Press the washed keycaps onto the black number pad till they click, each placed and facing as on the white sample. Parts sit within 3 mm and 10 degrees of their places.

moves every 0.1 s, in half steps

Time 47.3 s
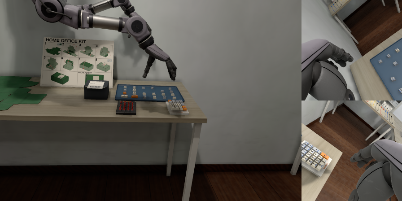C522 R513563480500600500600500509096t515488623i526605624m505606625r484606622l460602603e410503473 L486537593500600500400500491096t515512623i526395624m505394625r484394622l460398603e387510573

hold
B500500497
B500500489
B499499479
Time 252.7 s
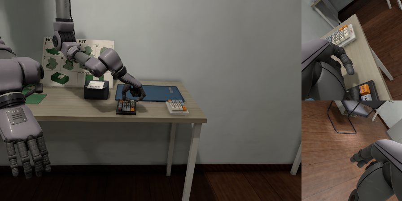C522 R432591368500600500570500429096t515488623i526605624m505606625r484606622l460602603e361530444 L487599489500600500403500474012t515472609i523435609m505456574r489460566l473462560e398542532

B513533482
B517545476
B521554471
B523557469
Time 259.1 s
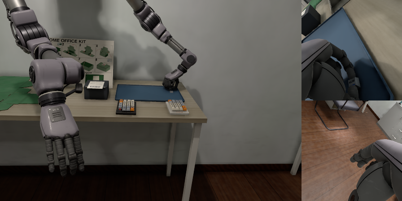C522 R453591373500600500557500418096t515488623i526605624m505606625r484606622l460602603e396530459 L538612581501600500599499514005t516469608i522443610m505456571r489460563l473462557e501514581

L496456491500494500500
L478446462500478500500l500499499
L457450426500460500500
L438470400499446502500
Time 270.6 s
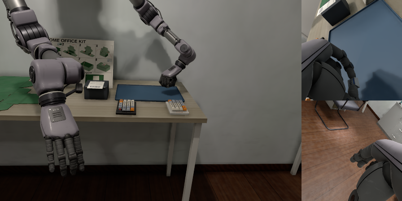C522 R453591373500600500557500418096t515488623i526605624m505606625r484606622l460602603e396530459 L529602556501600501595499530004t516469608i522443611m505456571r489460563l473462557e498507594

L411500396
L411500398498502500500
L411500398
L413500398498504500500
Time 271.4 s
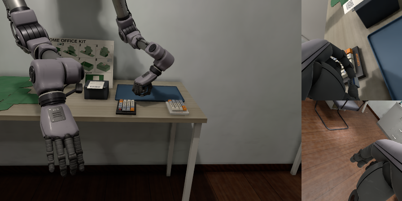C522 R453591373500600500557500418096t515488623i526605624m505606625r484606622l460602603e396530459 L496602517500600500596500527004t516469608i522443610m505456571r489460563l473462557e469533577

L416500401500504500500
L417500405
L428502415
L442506430500502500500
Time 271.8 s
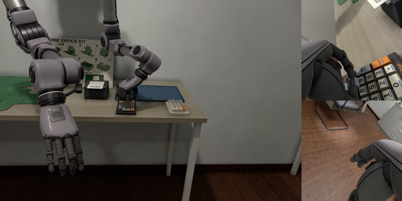C522 R453591372500600500557500418096t515488623i526605624m505606625r484606622l460602603e396530459 L477602494500600500597500525004t516469608i522443610m505456571r489460563l473462557e449541555

L462516454
L477522475
L492516492
hold
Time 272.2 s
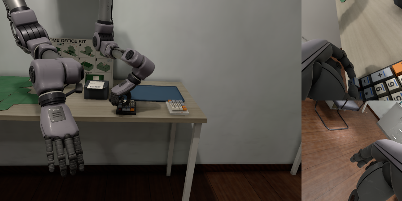C522 R453591373500600500557500418096t515488623i526605624m505606625r484606622l460602603e396530459 L471605487500600500597500524004t516469608i522443610m505456571r489460563l473462557e442541546

hold
hold
hold
L500504500500506500500
L498510500500510500500
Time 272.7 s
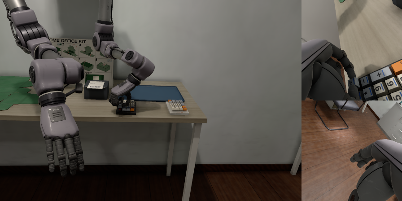C522 R453591373500600500557500418096t515488623i526605624m505606625r484606622l460602603e396530459 L471606487500600499598500521004t516469608i522443610m505456571r489460563l473462557e442541546

L498512499
L500510500
hold
hold
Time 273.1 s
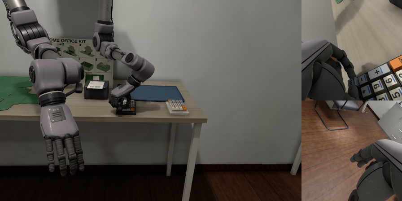C522 R453591373500600500557500418096t515488623i526605624m505606625r484606622l460602603e396530459 L471608487500600500598500520004t516469608i522443610m505456571r489460563l473462557e443542545

hold
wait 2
L500502498499498502500
L500502498497496503500t500499500
L500502500i500501500
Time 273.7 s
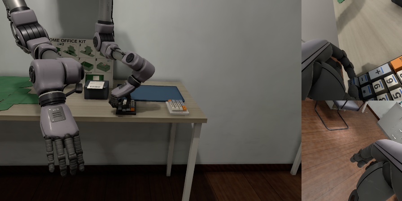C522 R453591373500600500557500418096t515488623i526605624m505606625r484606622l460602603e396530459 L471608487499600498598501521004t516469609i522443610m505456571r489460563l473462557e443542545

Lt500501500i500499500
L500502500
L500502500t500501500i500499500
Lt500502500i500499500
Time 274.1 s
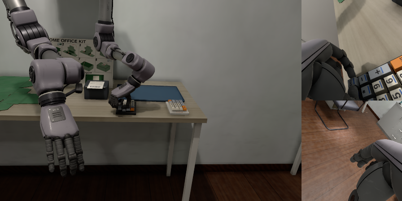C522 R453591373500600500557500418096t515488623i526605624m505606625r484606622l460602603e396530459 L471608487499600498598501521006t516470608i522442611m505456571r489460563l473462557e443542546

L500500500t500504500i500497500
L500494500t500505500
L500486500
L500488500t500503501
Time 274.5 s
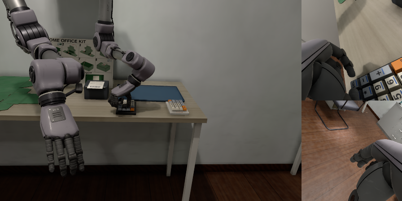C522 R453591373500600500557500418096t515488623i526605624m505606625r484606622l460602603e396530459 L471606487499600498598501521012t516474608i522439611m505456571r489460563l473462557e443542546

Lt500500501i500498499m500500501r500500501l500500501
Lt500497500m500500502r500500502l500501502
Lt500496500m500500503r500500503
Lt500498500i500503500m500500503l500501502
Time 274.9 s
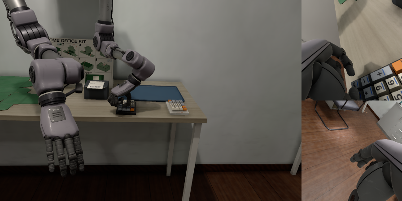C522 R453591373500600500557500418096t515488623i526605624m505606625r484606622l460602603e396530459 L471606487499600498598501521010t516472609i522437610m505457573r489460565l473462558e443542546

L502498501t500496500i500505500
Lt500495500i500505500l500500501
Li500505500
Lt500497500i500505500
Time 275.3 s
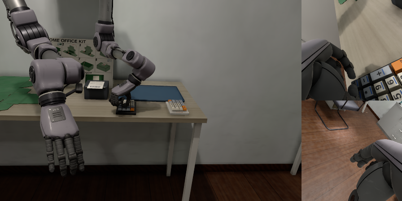C522 R453591373500600500557500418096t515488623i526605624m505606625r484606622l460602603e396530459 L471606487499600498598501521002t516467609i522444610m505457574r489460566l473463560e443542546

L500504500t500497500i500505500
L500506500t500496500i500505500
L500510500t500496500
L500512500t500496499i500502499
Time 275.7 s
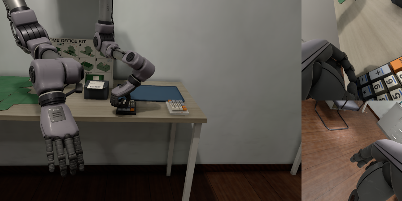C522 R453591373500600500557500418096t515488623i526605624m505606625r484606622l460602603e396530459 L471607487499600498598501521000t516463609i521449610m505457574r489460566l473463560e443542546

L500516500t500495499
L500516500t500496500
L500518500
L498520500t500498501i500501501
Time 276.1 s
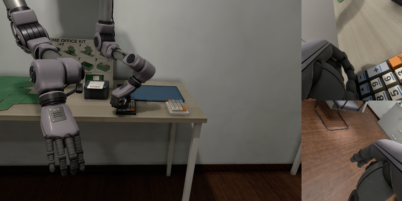C522 R453591373500600500557500418096t515488623i526605624m505606625r484606622l460602603e396530459 L472609487499600498598501521000t516459607i521449608m505457574r489460566l473463560e444541546

hold
L496520499
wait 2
L498494500t500506502i501492502
L496466501t499511502i501487502
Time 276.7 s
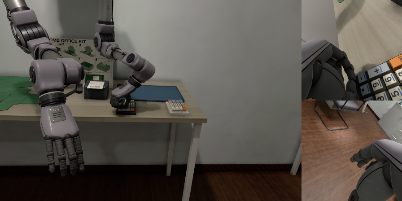C522 R453591373500600500557500418096t515488623i526605624m505606625r484606622l460602603e396530459 L472607487499600498598501521000t516462608i522445609m505457574r489460566l473463560e444542546

L495426505t500514501i502483501
L493400512t500513500i501488500
L480414529502500500500t500510501i501491500
L469448543t500509501i501492500
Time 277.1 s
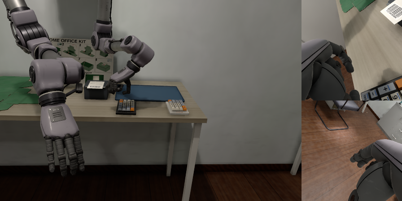C522 R453591373500600500557500418096t515488623i526605624m505606625r484606622l460602603e396530459 L469591491500600498598500521020t516478609i523429610m505457574r489460566l473463560e440541550

L468474545504500499500t500509502i501491502
L474490537t500507502
L486498520i500496502
Li500499501
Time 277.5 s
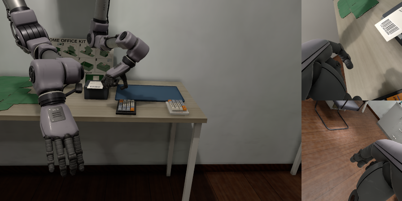C522 R453591373500600500557500418096t515488623i526605624m505606625r484606622l460602603e396530459 L464588497501600499598500521033t515486611i524421612m505457574r489460566l473463560e433540555

L500500500t500501500
hold
hold
hold
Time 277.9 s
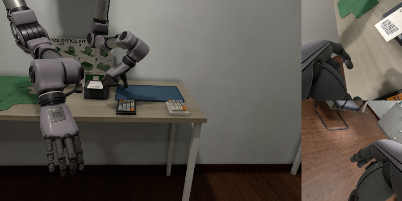C522 R453591373500600500557500418096t515488623i526605624m505606625r484606622l460602603e396530459 L464588497500600500598500521033t515487611i524421612m505457574r489460566l473463560e433540555

hold
hold
hold
hold
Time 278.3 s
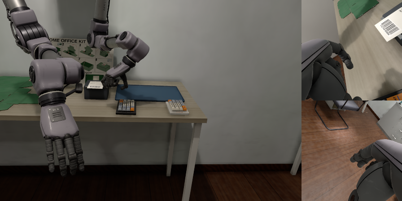C522 R453591373500600500557500418096t515488623i526605624m505606625r484606622l460602603e396530459 L464588497500600500598500521033t515487611i524421612m505457574r489460566l473463560e433540555

done
